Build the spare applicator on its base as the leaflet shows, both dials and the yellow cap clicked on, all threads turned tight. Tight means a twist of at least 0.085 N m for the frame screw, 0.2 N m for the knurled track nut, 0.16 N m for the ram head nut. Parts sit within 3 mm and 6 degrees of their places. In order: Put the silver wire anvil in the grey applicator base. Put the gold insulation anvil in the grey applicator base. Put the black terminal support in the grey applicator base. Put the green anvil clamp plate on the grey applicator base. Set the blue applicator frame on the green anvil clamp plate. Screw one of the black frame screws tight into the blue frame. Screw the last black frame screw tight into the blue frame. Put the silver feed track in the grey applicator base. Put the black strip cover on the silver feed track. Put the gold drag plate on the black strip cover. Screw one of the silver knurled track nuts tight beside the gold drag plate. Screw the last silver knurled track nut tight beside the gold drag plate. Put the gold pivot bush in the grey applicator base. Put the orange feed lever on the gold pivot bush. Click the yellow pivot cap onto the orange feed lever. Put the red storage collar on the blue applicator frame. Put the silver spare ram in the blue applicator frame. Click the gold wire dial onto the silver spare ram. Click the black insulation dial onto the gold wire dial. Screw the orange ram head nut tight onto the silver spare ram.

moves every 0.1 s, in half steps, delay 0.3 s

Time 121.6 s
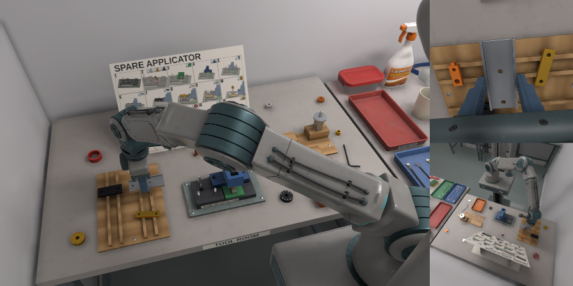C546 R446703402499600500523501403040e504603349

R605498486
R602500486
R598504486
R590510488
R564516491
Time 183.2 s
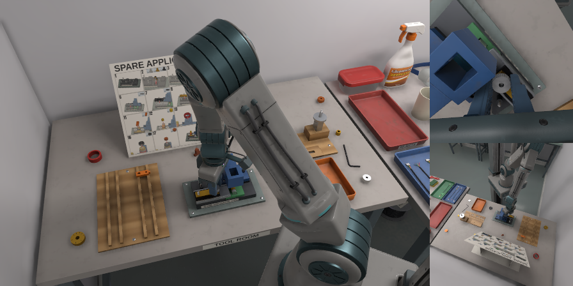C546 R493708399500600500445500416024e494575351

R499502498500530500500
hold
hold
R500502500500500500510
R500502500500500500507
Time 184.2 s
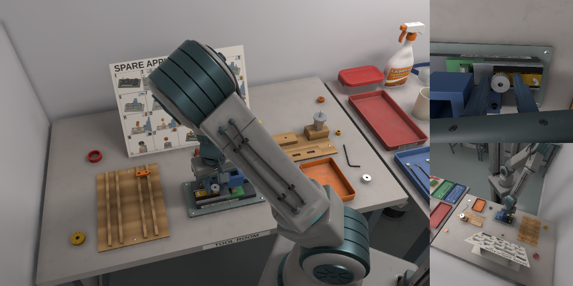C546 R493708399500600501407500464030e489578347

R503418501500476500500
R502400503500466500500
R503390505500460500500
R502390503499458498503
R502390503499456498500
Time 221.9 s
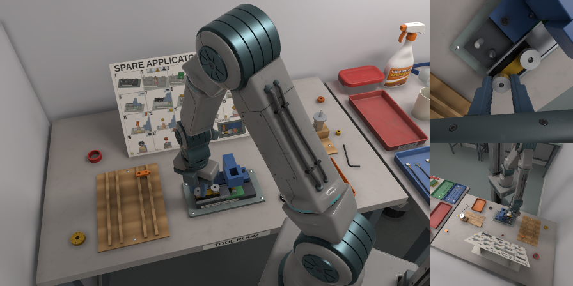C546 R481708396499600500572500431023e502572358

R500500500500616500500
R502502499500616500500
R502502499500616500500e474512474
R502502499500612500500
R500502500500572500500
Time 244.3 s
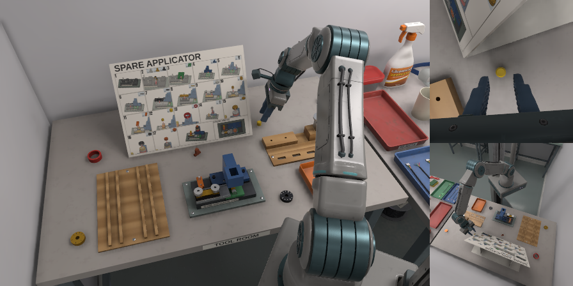C546 R534713480468595501501500600032e560606409

R489530501
R493520499
R497512499
hold
hold
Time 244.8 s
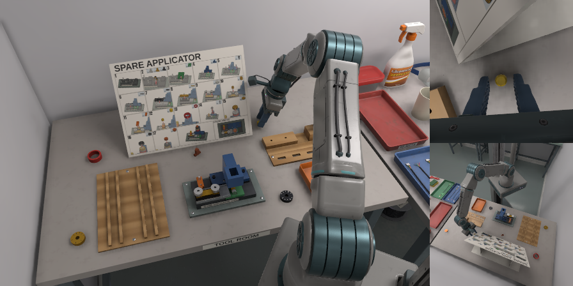C546 R531721480469595500501500600032e558610411

R500500500500500500468
hold
hold
hold
hold
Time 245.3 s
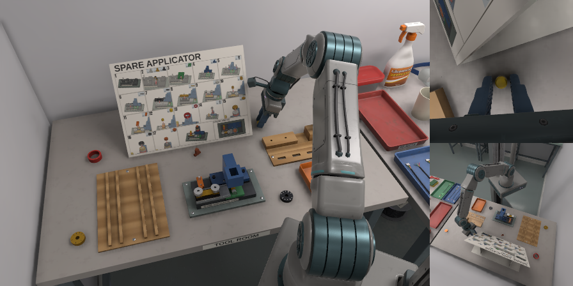C546 R531721480469595500501500600015e558610411

hold
R500478500
R499452498500504500500
R496426498500512500500
R494412494500522500500
R493398492500530500500
R490394487500534500500
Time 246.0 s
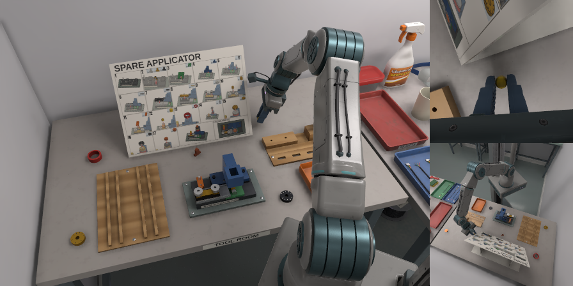C546 R531713480469595502505500600015e558604408

R474410466500538500500
R457432444500540500500
R446462425500538500500
R438486415498536501500
R436500412498534501500
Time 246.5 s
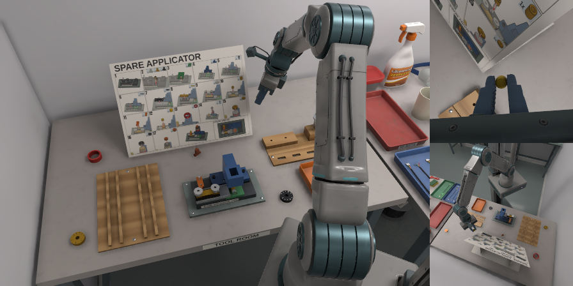C546 R526689473471595512536500593015e551584394

R436500412500532500500
R437500409500532500500
R437500409497534499500
R436500412497534499500
R436500412500532500500
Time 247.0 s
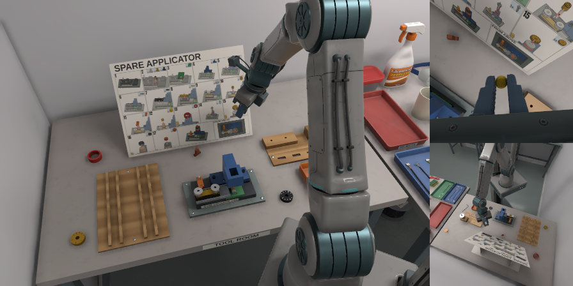C546 R509688450476595520563500578015e540570377

R435500410500532500500
R435502410500534500500
R436508412500536500500
R441522416498536501500
R451548429498538501500
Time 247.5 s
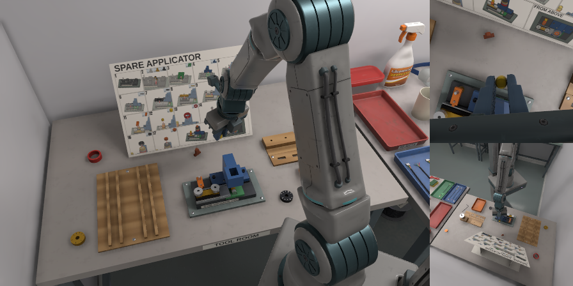C546 R493688427483595526583500556015e526564360

R462570446500536500500
R476568465500528500500
R488552484500518500500
R497534495
R497524499
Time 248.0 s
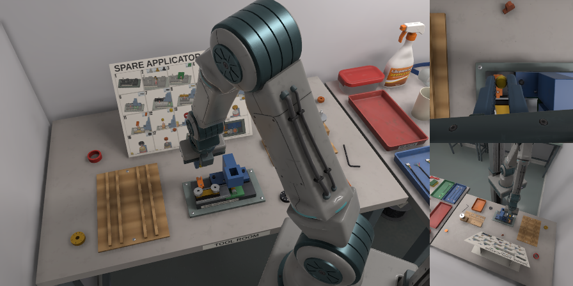C546 R482701410491595530597500526015e506568352

R499512498
hold
hold
hold
R501502502
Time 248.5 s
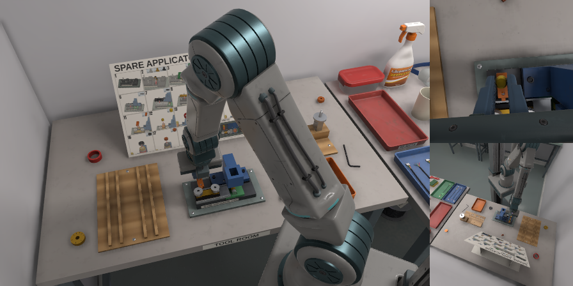C546 R481706410492595530597501524015e502571355

R501506502
R501508502
R500510500497502499500
R500512500
R500514500500500500500
hold
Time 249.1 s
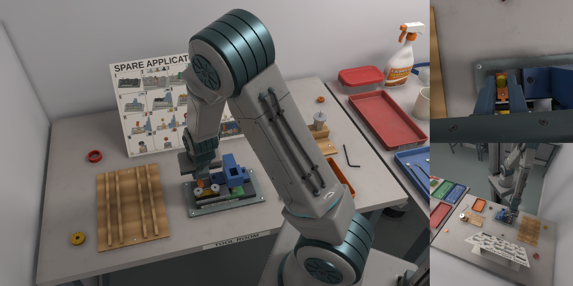C546 R481707410492595530597501524015e502572357

hold
hold
hold
R500500500500500500510
R500500500500500500506
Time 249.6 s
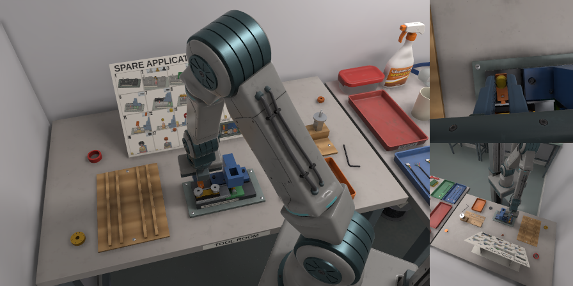C546 R481709410492595529597501524015e501573358

hold
hold
R500500500497500499500
R501500502489500497500
R501500502479500496500
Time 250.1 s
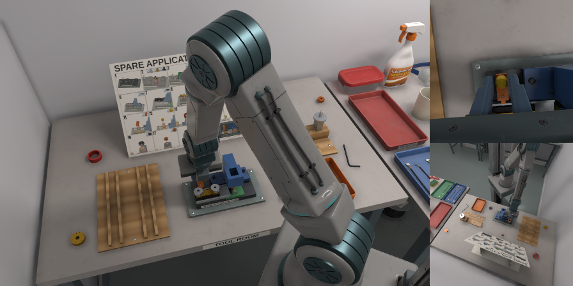C546 R481709410492595529597501524021e501573358

R501500502474500494500
R500500500473500492500e509508532
R500500500473500492500
R500500500474500494500
R500498500484500495500
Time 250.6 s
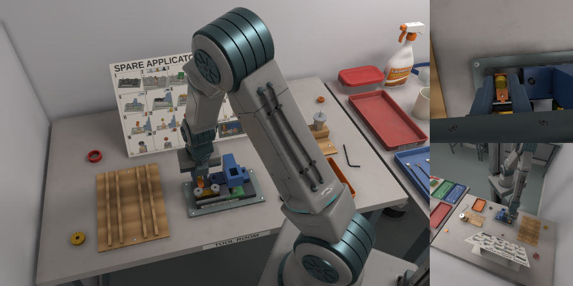C546 R481709410496599513597500524021e503574363

hold
R499500498
R500500500500500500479
hold
R500500500
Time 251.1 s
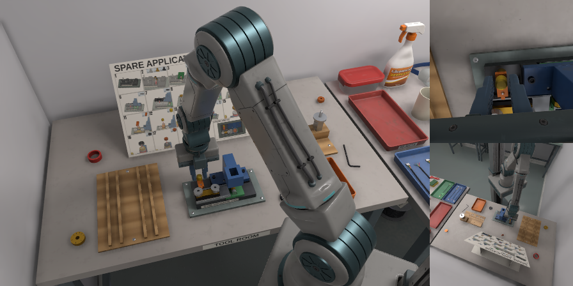C546 R481709410500600501597500524021e503576367

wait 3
R500506500
R500514500
R500520500
R500526500
R500526500
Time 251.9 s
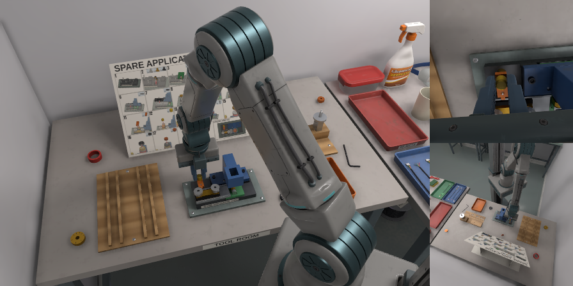C546 R481709410500600501597500524015e503576367

hold
hold
R500518500
R500510500
R500502500
R500496500
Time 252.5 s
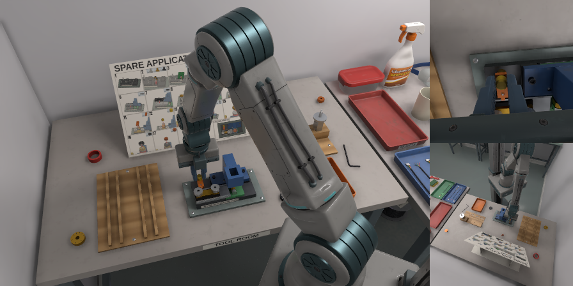C546 R481709410500600501597500524015e503577367

R500494500
hold
hold
R500496500
R500498500500500500510
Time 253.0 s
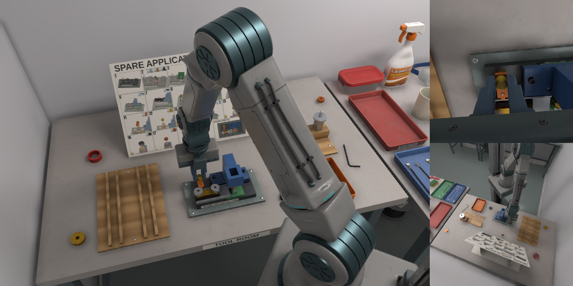C546 R481709410500600500597500524015e503576367

R500498500500500500508
hold
hold
hold
hold
R500494500
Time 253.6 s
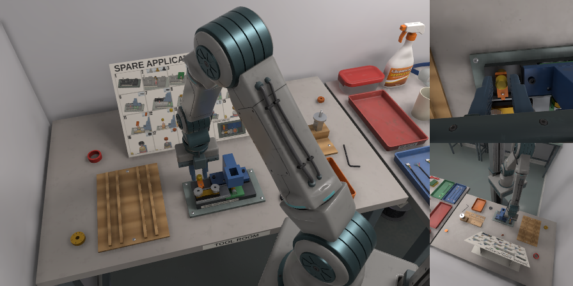C546 R481709410500600500597500524023e503576367

R492476502500498500500
R477462508501496502507
R445468520504490502500
R413482533505484502509
R395498539505480502500
R391504539505480502505
R393506538505482502500
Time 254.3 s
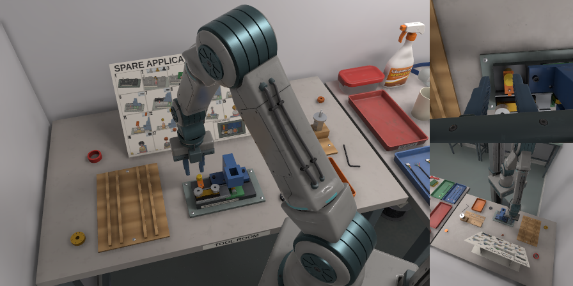C546 R474703413499600502596501529034e501576364

R391508539506482503504
R393508538506482503500
R394506540505482504505
R391506539505482504500
R392508541505482504505
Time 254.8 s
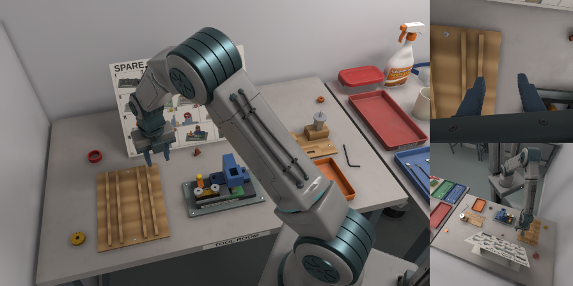C546 R445704423497600506590500544043e488588368

R391508539507480505500
R394508540507480505505
R393514538506480506500
R397524538506482506500
R419534532505484504500
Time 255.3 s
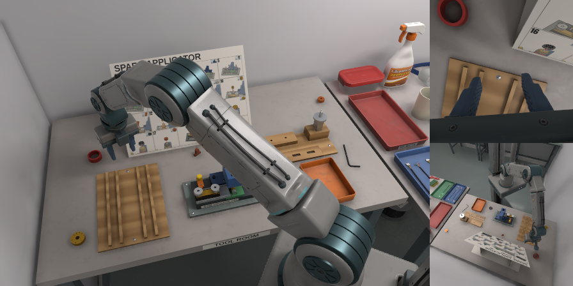C546 R417706433492599510581500559058e477608374

R446538522505488504500
R474526510502494503500
R490508503501498502503
R498498501
hold
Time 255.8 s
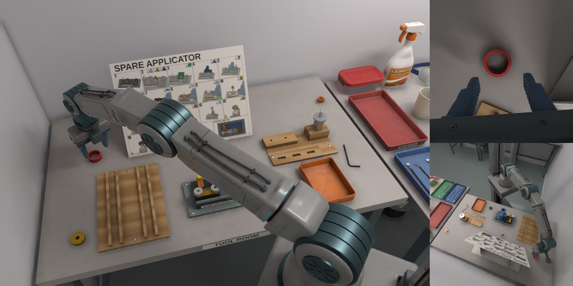C546 R397713440488599512572500569058e471634380

hold
hold
R495500498506528506500
R492500498512558509500
R493500495517572509500
R495498496518568508500
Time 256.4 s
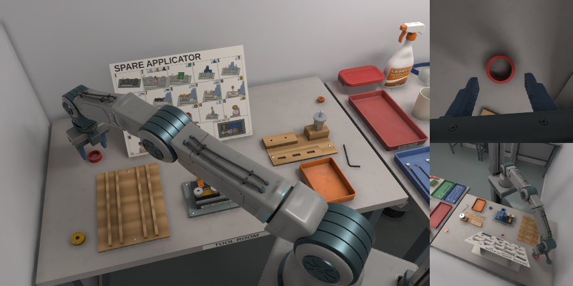C546 R396713441487598513573500569061e470633379

R497500499512544505500
hold
hold
R503500501500500500500
hold
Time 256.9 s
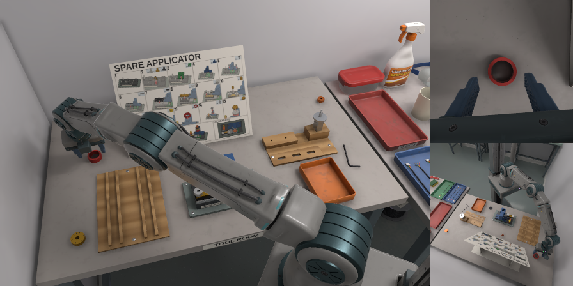C546 R395713440492595530597501525061e465630370

hold
hold
R500500500
R499508503
R499524507
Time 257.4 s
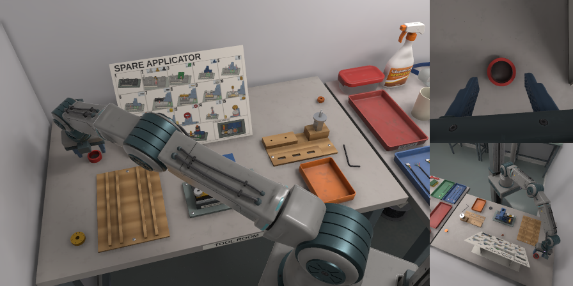C546 R395713440492595530597501525061e465630370

R499534510
R497534511
R498526508
R498518505
R498508504
hold
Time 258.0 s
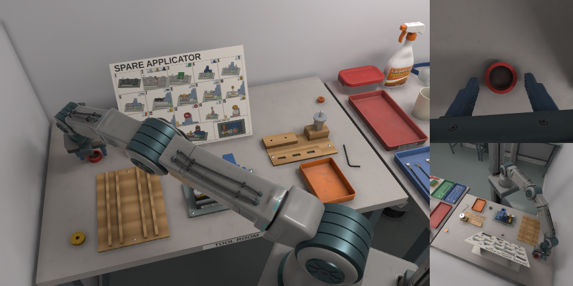C546 R395720442492595530597501525061e465637373

R500500500
hold
R500500500500500500460
R500500500500500500460
R500500500500500500460
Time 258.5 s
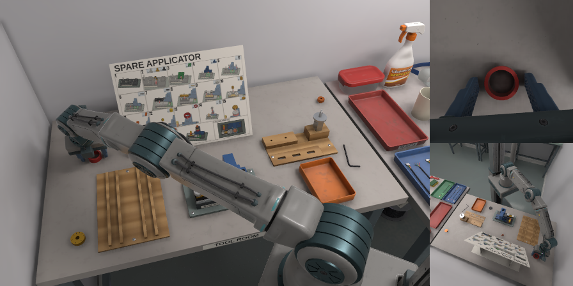C546 R394722442492595530597501525061e465639373

R500500500500500500490
R500500500500500500490
R501500502500500500490
hold
R500500500
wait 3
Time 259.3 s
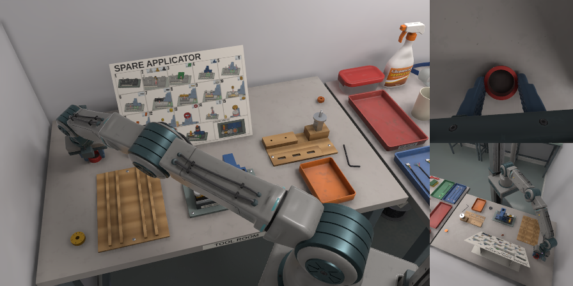C546 R394722442492595530597501525041e465639373

R500478500
R504458500
R529446490500502500500
R557454479499504498500
R581458468499506498500
R595464465500508500500
R601468463500508500500
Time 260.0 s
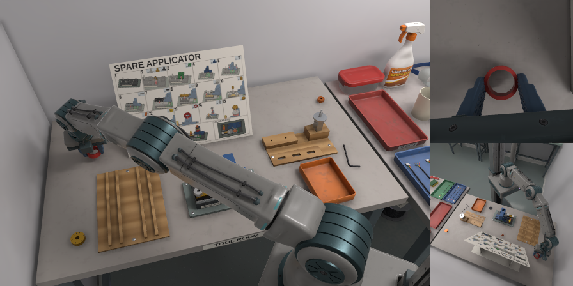C546 R398714441492595530597501524041e467624370

R601470463499508498500
R598474463499506498500
R598474463499506498500
R601472463499508498500
R601470463499508498500
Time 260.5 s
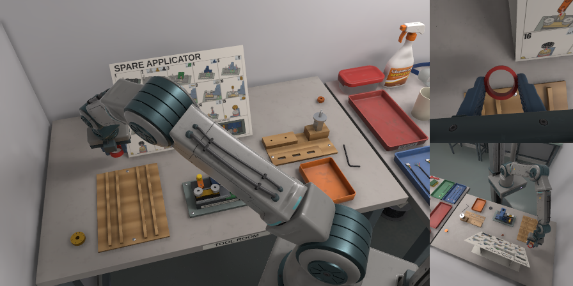C546 R422705432494595530598501518041e476597360

R599472464499508498500
R599472464500506500500
R599472464500506500500
R598470463499508498500
R597470464499508498500
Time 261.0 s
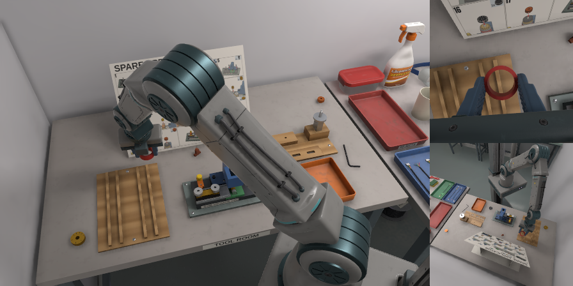C546 R450697422496595531599501512041e489579352

R598472465499506498500
R599472464500506500500
R598470465500508500500
R598472465499508498500
R598476465499506498500
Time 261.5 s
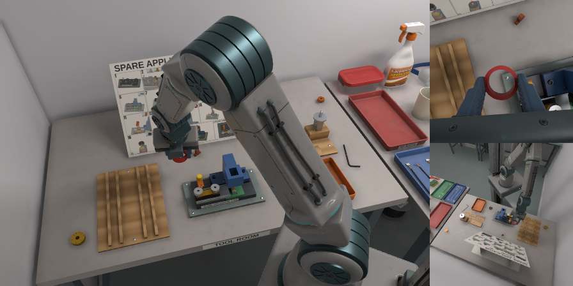C546 R474690414497595531600501507041e505566344

R598490465500506500500
R590506468502508499500
R562520476
R533528488499504498500
R514526497
